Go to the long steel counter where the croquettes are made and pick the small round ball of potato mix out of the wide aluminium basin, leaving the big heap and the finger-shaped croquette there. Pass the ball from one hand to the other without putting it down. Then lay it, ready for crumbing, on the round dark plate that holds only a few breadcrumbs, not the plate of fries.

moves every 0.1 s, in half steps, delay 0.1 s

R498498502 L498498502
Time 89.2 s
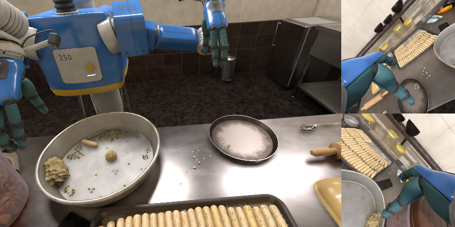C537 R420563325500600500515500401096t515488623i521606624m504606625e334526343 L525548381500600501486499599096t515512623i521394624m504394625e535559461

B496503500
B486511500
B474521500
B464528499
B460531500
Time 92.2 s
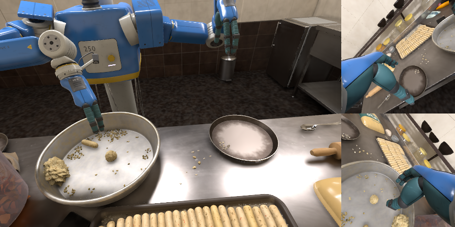C537 R439587355500600500557500418059t515510625i521584625m504584625e341541368 L539549406500600501486499599096t515512623i521394624m504394625e549559485

R503564510500464498500t500508499i500495499m500496499
R500560506500466500500t500496500i500503500m500499500
R500552504500472500500t500497500
R500538502500480498500m500502500
R500522504500488498500i500501500m500501500
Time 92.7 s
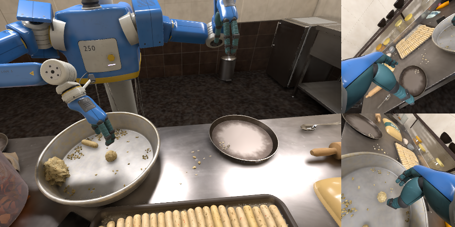C537 R439602357500600500578500437056t515511625i521583625m504582625e336549370 L539549406500600501486499599096t515512623i521394624m504394625e549559485

R496510502500494500500
hold
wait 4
R498496504
hold
hold
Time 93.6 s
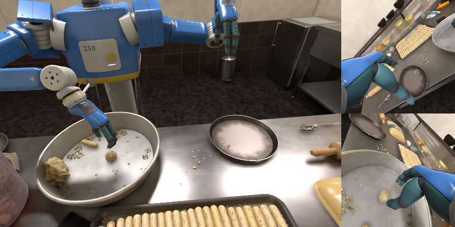C537 R439605357500600500580500440058t515510625i521583625m504583625e335551371 L539549406500600501486499599096t515512623i521394624m504394625e549559485

R498496502
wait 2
R498508502
R498520500
R498540500
R498554500t500504500i500496500m500496500
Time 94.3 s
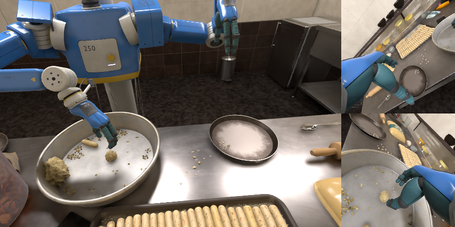C537 R440606357500600500580500440058t515510625i521583625m504583625e336552371 L539549406500600501486499599096t515512623i521394624m504394625e549559485

R498562502i500497500m500499500
R498558500t500503500i500497500m500497500e504530504
R498546502t500504500i500498500
R498536500t500499500i500499500m500499500
R498522500t500499500m500499500
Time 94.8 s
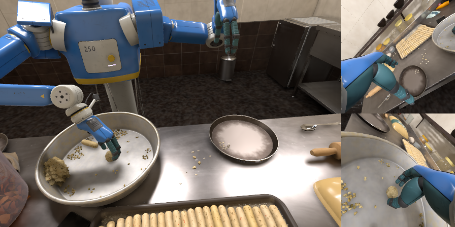C537 R440621357500600500580500440051t515514625i521580625m504580625e336560372 L539549406500600501486499599096t515512623i521394624m504394625e549560485

R498514502t500499500
hold
hold
hold
Rt500511500i500489500m500489500
Rt500504500i500498500m500499500
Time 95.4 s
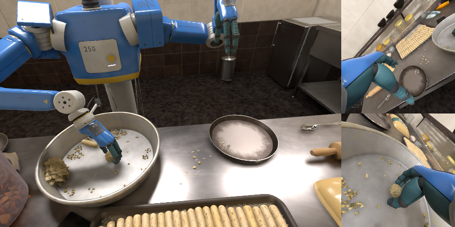C537 R440624357500600500580500440050t515514625i521579625m504579625e337562373 L539549406500600501486499599096t515512623i521394624m504394625e549560485

Rt500503500i500496500m500496500
Rt500504500i500495500m500495500
Ri500494500m500495500
Rt500505500m500496500
Rt500504499i500497499
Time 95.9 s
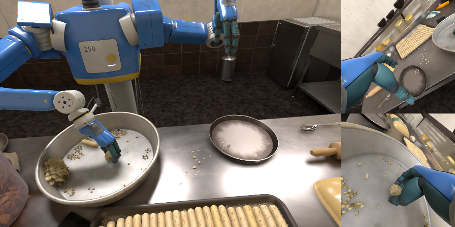C537 R440624357500600500580500440033t515522625i521570626m504570626e337562373 L539549406500600501486499599096t515512623i521394624m504394625e549560485

Rt500505499i500496499m500498499
Rm500498499
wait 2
R498492502i500498500 L496500494500500504500t500489501i500511501m500512500
R498484502 L493502484503500508500
R498468502 L490506471503502514500t500486501i500513500m500512500
R502452502500498496500t500501500 L487512459505502520500t500488500i500511500m500512500
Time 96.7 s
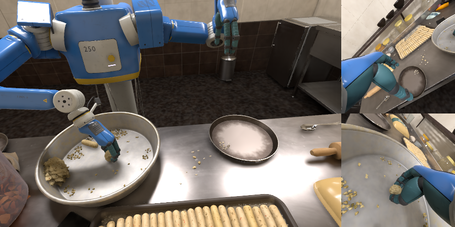C537 R440623357500600500580500440027t515526624i521567625m504568625e337562372 L539549404497600501486498599085t515503624i521404626m504403625e549559484

R508428503497494486500 L482516449506502528500t500496500i500502500m500502500
R515410507492492474500i500499500 L476520446506502532500t500487500i500508501m500505500
R525406512492490467500t500501500 L472524446506504534500t500497500i500502500m500501500
R535412516489488465500m500499501e484492505 L468526446506504534500t500487499i500510499m500506499
R551422518489486463500 L466530448506504534500t500502500i500501500m500503500
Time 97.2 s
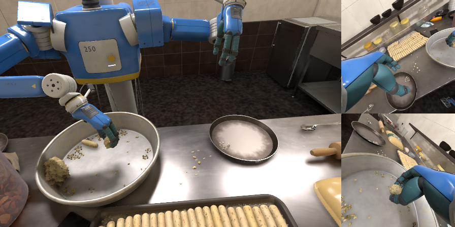C537 R444605358515599497582485445027t515525624i521567625m504568625e332557373 L534554392474596508490489599060t515489625i521415626m504412625e551554479

R562434522489488463500 L466532450506502534500i500499500
R572446523489488463500 L464534452506502534500
R578456524489488463500 L461534455506502534500
R584466524489488463500 L457534457506504534500
R584476526489488463500 L457534461506504534500
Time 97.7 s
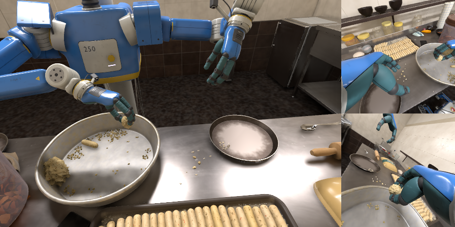C537 R462589362547588491578455457026t515525624i521567625m504567626e336564373 L524562378447583515497481598060t515490625i521416626m504415625e552553470

R586484526489488463500 L455536461506502534500
R586490526489488463500 L455538463506502532500
R582494522489490465500i500499500 L458536469506502530500
R570498519492492471500 L462528475506502526500
R549500517494494478500 L471520482503502518500
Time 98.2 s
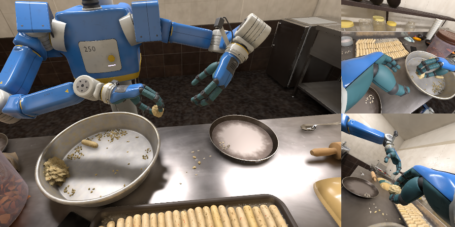C537 R485585368573568491563429469026t515525624i521567625m504567626e353585379 L513571368426564521506475597060t515491625i521416626m504415625e550563460

R529498512495496486500 L477512490501502510500
R512498505498498494500 L486504497500500504500
R502496504
hold
L498498502500500500500
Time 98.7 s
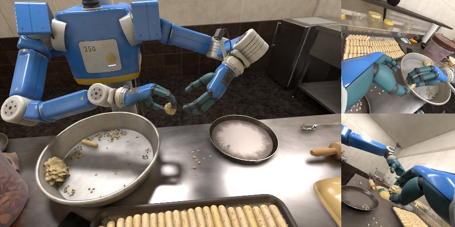C537 R493585370580560491556422473026t515525624i521566626m504567626e360592384 L508575365420556523510474596060t515491625i521416626m504415625e549568457

Ri500499500
L494500504t500498500i500501500m500501500
Rm500499500 L488504507t500497500i500502500
L477514510t500499500i500501500
L461524513m500501500
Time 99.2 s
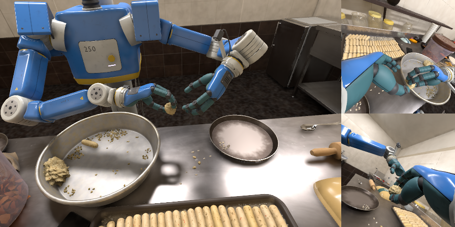C537 R493585370580560492556422473026t515525624i521566626m504567626e360592384 L508575366420556523510474596058t515489625i521416626m504416625e549568457

L453530515t500499500i500501500e495516514
L453528515t500497500i500502500m500501500e495514514
L461524513t500498500i500501500e497512510
L469518510t500497500i500502500m500502500e496512506
L476514508t500501500i500501500e496510504
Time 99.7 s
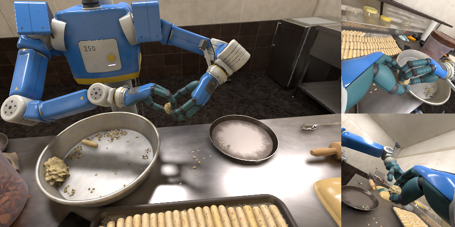C537 R493585370580560491556422473026t515525624i521566626m504566626e360592384 L498582369420556523510474596054t515487625i521418626m504417625e548572461

Ri500499500 L482508505e496510500
L490504505498500500500e498504500
hold
Rt500502500
hold
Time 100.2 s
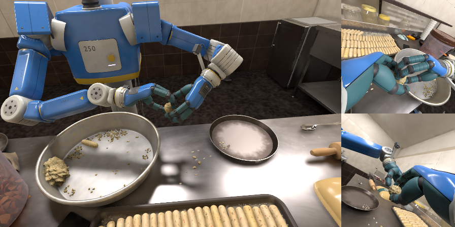C537 R493585370580560491556422473026t515525624i521566626m504566626e360592384 L495585369420556523510474596054t515488625i521419626m504418625e547573462

Lt500489500i500512500m500512500
Ri500498500m500499500
Lt500497500i500501500m500504500
Rt500502500 Lt500496499i500503499m500502499
Rm500499499 Lt500497500i500502500m500503500
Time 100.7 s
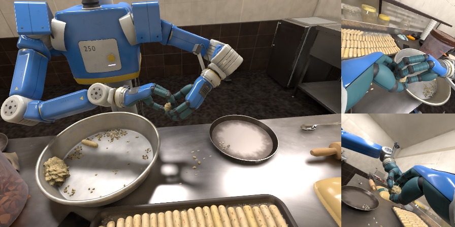C537 R493585370580560491556422473024t515526625i521565626m504566626e360592384 L495585370420556523510474596038t515480625i521427626m504427626e547573462

Lt500497499i500505499m500502499
Rt500503499i500498499 Lt500497500i500503500m500502500
Rm500499500 Li500501500
Lt500496500i500502500
Rt500502500 Lm500502500
Li500503499
Li500502500m500502500
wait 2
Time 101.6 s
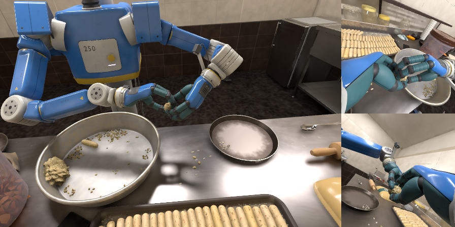C537 R493585370580560491556422473023t515527625i521564625m504565625e360592384 L495585370420556523510474596028t515475624i521432625m504431626e547573462

Lt500499500m500502500
hold
hold
L496496502
L494494504
hold
hold
L498498502
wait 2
Rt500499499i500503500m500502500
